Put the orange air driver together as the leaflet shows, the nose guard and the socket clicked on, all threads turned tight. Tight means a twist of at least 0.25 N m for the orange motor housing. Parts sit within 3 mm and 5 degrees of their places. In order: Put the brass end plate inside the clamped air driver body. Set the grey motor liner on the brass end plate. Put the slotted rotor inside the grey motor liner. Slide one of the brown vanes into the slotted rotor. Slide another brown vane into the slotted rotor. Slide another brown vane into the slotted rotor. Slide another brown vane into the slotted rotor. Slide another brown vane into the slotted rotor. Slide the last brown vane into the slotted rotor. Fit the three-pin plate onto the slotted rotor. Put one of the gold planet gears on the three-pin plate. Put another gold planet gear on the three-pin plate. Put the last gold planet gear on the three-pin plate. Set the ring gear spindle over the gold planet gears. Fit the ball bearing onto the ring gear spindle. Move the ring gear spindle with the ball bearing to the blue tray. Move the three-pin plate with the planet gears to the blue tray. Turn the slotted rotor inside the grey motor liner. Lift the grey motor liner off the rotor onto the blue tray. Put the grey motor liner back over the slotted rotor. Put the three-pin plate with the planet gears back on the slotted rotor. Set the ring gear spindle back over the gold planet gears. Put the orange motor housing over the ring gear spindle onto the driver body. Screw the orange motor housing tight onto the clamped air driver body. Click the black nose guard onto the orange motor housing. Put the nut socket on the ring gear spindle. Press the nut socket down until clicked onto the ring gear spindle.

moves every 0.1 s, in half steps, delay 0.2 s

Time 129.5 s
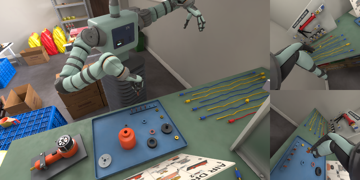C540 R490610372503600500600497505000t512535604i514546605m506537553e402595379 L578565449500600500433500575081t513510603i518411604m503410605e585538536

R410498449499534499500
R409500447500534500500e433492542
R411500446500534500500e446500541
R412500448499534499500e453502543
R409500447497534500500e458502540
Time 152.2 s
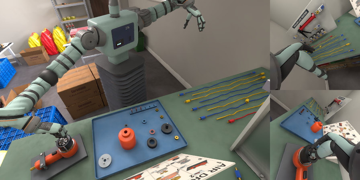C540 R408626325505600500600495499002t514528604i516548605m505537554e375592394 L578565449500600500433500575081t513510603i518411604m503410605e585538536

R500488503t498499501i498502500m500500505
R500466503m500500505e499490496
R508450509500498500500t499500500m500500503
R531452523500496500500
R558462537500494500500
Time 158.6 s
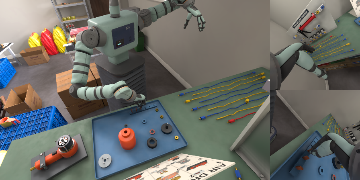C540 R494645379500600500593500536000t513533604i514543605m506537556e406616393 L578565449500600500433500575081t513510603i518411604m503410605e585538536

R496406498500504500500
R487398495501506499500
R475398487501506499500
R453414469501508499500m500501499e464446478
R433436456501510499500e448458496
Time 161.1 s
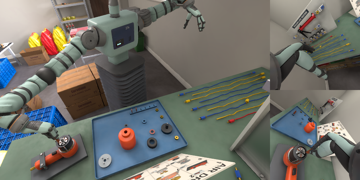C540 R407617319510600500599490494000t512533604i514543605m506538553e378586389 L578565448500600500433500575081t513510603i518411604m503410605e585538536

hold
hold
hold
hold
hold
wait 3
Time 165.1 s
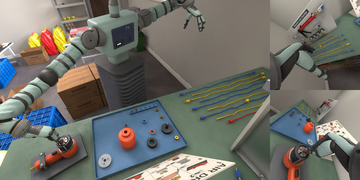C540 R408621318517598503598483490000t514534604i515544606m506538553e380588388 L578565448500600500433500575081t513510603i518411604m503410605e585538536

R503498503
R503500503
hold
R500498503
R500500503
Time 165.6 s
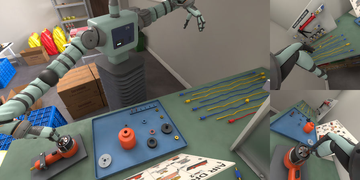C540 R408622318518598504598483490000t514534604i515544606m506538553e380589388 L578565449500600500433500575081t513510603i518411604m503410605e585538536

hold
hold
hold
R500498503
R500502503
R500506503
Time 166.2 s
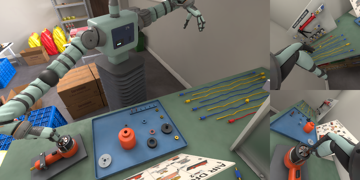C540 R408622318518598504598483491000t514534604i515544606m506538553e380589388 L578565449500600500433500575081t513510603i518411604m503410605e585538536

R500508503
R500508503
R501508504
R501506504
R500504503
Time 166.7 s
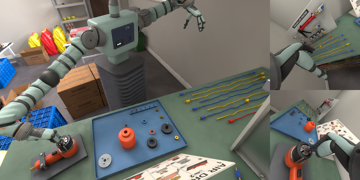C540 R408625318518598504598483490000t514534604i515544606m506538553e381590388 L578565449500600500433500575081t513510603i518411604m503410605e585538536

R500502503
Ri501487495
hold
hold
Rt502506498i501493498
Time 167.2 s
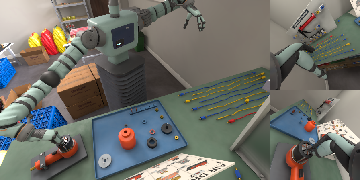C540 R408626318518598503598483491000t513534604i514544606m506538553e381591388 L578565449500600500433500575081t513510603i518411604m503410605e585538536

R500496503t500501500i500499500
Rt500499500i500501500
Rt500499500i500502500
Rt500498500i499502500
Rt500497500i499504500
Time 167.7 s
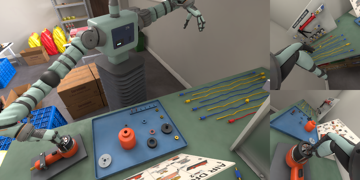C540 R408626318517598504598483491000t513532604i514544606m506538553e381591388 L578565449500600500433500575081t513510603i518411604m503410605e585538536

Rt500492500i499511499m500499503
Rt500490500i499513498m500500505
Rt500489500i499509498m500500506
Rt499490501i499503500m500500505
R500488503i500499501m500499504
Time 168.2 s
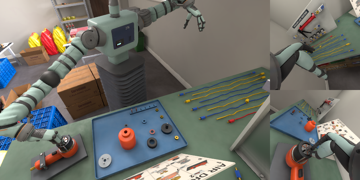C540 R408626318518598504598483490003t513528604i513551605m506537555e381591388 L578565449500600500433500575081t513510603i518411604m503410605e585538536

R500466503t499493501m500499503
R508450509t499499500m500500502
R530452524499496501500t500505500
R553462541498492504500t500507500
R574478555500490503500e485520522
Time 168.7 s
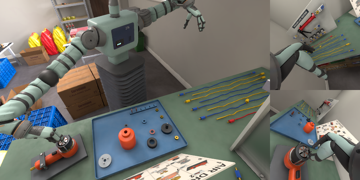C540 R409620319517598503598483490014t513518605i513554605m506536561e379589389 L578565448500600500433500575081t513510603i518411604m503410605e585538536

R583490562500490503500e492528521
R585494564498488504500e498526515
R585496564500488503500
R585498564500488503500
R586496562500488503500
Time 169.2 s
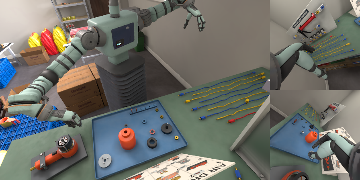C540 R428616333512599503599488500008t513525605i513553605m506537562e375593394 L578565449500600500433500575081t513510603i518411604m503410605e585538536

R586496562500488503500
R586496562498488504500e525514488
R583498562497490503500e529516484
R586498562499490501500e534512480
R586496562500488503500e541510474
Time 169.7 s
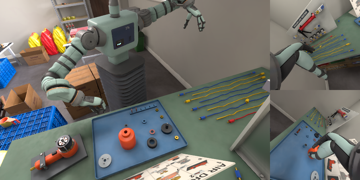C540 R451616349507600503599493511007t513525605i513553605m506537562e378596393 L578565449500600500433500575081t513510603i518411604m503410605e585538536

R586498562498488504500e548510473
R583508562497488503500e554516476
R579522558497488503500e557524483
R570544550499490501500e555540496
R552564539499492501500e548550511
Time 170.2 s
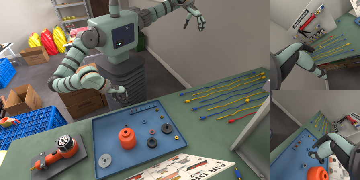C540 R474617366502600501598497521007t513525605i513553605m506537562e389599387 L578565449500600500433500575081t513510603i518411604m503410605e585538536

R531576526499494501500e531552523
R515572513499496501500e520546528
R504560504
R500538503499498499500
R499516501
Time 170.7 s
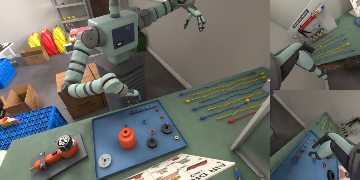C540 R486634375500600500596500528007t513525605i513553605m506537562e399611390 L578565449500600500433500575081t513510603i518411604m503410605e585538536

R499502501500500500500
hold
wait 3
R497496500
hold
hold
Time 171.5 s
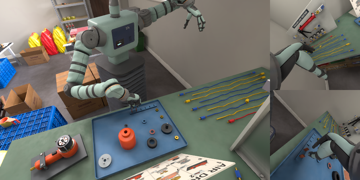C540 R486640375500600500596500529007t513525605i513553605m506537562e400613393 L578565449500600500433500575081t513510603i518411604m503410605e585538536

hold
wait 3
R504510510500490500500
R508524517500480500500
R505526514500486500500
R501520507
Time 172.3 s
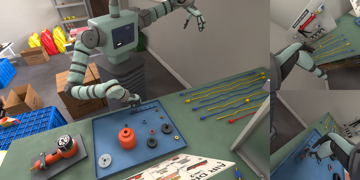C540 R487642376500600500594500534007t513525605i513553605m506537562e400614393 L578565449500600500433500575081t513510603i518411604m503410605e585538536

R500510503
R499502501
hold
hold
Rt500502500i500498500
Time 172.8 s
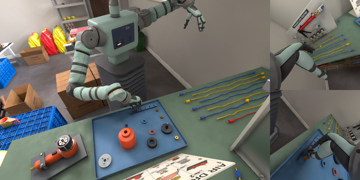C540 R487646377500600500593500537007t513525605i513553605m506537562e402616394 L578565449500600500433500575081t513510603i518411604m503410605e585538536

Rt500505500i500495500
hold
Rt500505500i501495500
Rt500505500i501495500
Rt500505500i501495500
Rt500505500i501495500
Rt500502499i500497499
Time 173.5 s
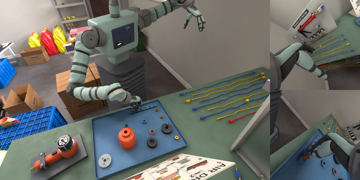C540 R487646377500600500593500537000t513531605i514547606m506537562e402616394 L578565449500600500433500575081t513510603i518411604m503410605e585538536

Rt501505498i501494498
Rt501510496i502489495m500500497
Rt502514495i502490495
Rt501514495i501491496
Ri501492496m500500497
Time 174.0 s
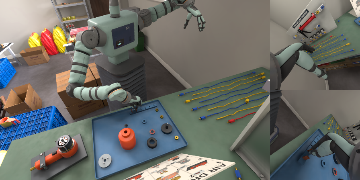C540 R487646377500600500593500537000t513532605i515543605m506537561e402616394 L578565449500600500433500575081t513510603i518411604m503410605e585538536

Rt501513495i501492496
Ri501492496m500500497
R499492501
R499472501i501492496m500500497
R499448501500504500500
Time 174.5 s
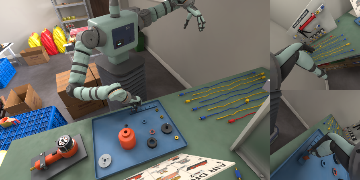C540 R487646377500600500593500537000t513532605i514542605m506537557e402616394 L578565449500600500433500575081t513510603i518411604m503410605e585538536

R499424501500514500500e494472476
R497406500500526500500e490464474
R492400491501534499500i501493496m500501499e484454471
R487404482500536497500
R477424472500536497500t503514495
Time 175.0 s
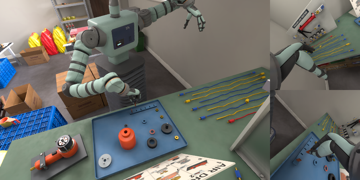C540 R487631377500600500596500527000t512532605i514542605m506537554e400609389 L578565449500600500433500575081t513510603i518411604m503410605e585538536

R472442463501536499500
R468460459501536499500t503511496i502489496
R464476457499536499500e470484506
R462486459499538499500e473492511
R462490459499538499500e473492511
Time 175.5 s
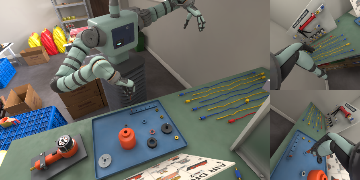C540 R481612368502600500600498492000t512535604i514545605m506538553e392596384 L578565449500600500433500575081t513510603i518411604m503410605e585538536

R461494460499536499500e474494513
R461496463500536500500e477496513
R458496463500536500500
R458498463497536500500
R458498465497538500500
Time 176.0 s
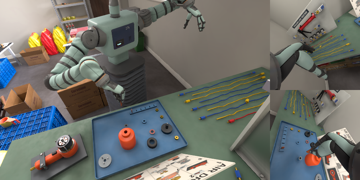C540 R471610356503600499591497458000t513535604i514545606m506538553e384594388 L578565449500600500433500575081t513510603i518411604m503410605e585538536

R456498467499538499500
R455498468499536499500e484498512
R455496468497536500500e485498511
R453496469499538501500e487496509
R453498472499538501500
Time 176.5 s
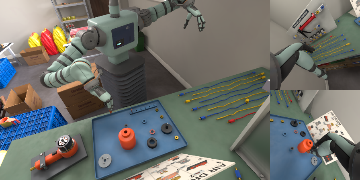C540 R459610346504600497570496429000t513535604i514545606m506538553e378593392 L578565449500600500433500575081t513510603i518411604m503410605e585538536

R452498474497536500500
R450496475497536500500
R450496475500538500500
R449496476500538500500
R449498479497536500500
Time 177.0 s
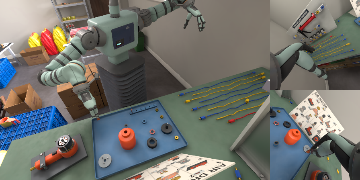C540 R446610337502600495541494409000t513535604i514545606m506538553e373591395 L578565449500600500433500575081t513510603i518411604m503410605e585538536

R450498481497536500500
R449496482499536501500e496498504
R447496483499536501500
R446498485499538501500
R446498485499538501500
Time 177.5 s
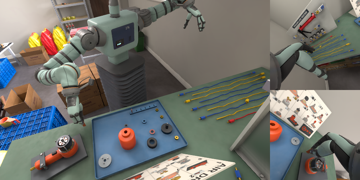C540 R432610331501600494507494400000t513535604i514545606m506538553e370589397 L578565449500600500433500575081t513510603i518411604m503410605e585538536

R445498487499536501500
R447498489499536501500
R445500490499538501500
R445504490499538501500
R449514492499534501500
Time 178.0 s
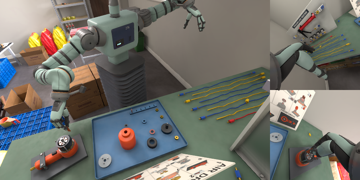C540 R417610326498600493472492404000t513535604i514545606m506538553e368587398 L578565449500600500433500575081t513510603i518411604m503410605e585538536

R456526496499530501500
R475534499499518501500
R493536501
R500522503
hold
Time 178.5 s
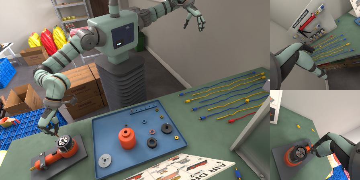C540 R404616324496600493446491417000t513535604i514545606m506538553e367588400 L578565449500600500433500575081t513510603i518411604m503410605e585538536

R500498503
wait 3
Rt503510497i502488495
hold
hold
R501498504499500501500
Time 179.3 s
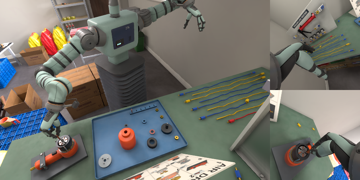C540 R404620324495600492446491417000t513534604i514545605m506538553e367590400 L578565449500600500433500575081t513510603i518411604m503410605e585538536

R501500504497500500500
R501500504497500500500
R501500504497498500500
R501500504
R500500503
